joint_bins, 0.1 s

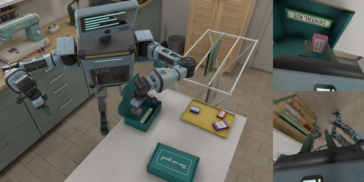R joints 92 79 -53 118 -76 96 110, 397 -367 150, -1 24 -97, -94 -33 -8, 38. L joints 114 40 -88 113 -80 86 123, 427 129 93, -14 -16 -98, 78 -63 -1, 39. Torso joints 417. Base. Camera 1296 24 998, -75 9 -66, 16 99 -4

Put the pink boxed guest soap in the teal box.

128 128 128 128 128 128 128 88 128 128 128 128 128 128 128 86 128 128 128 128
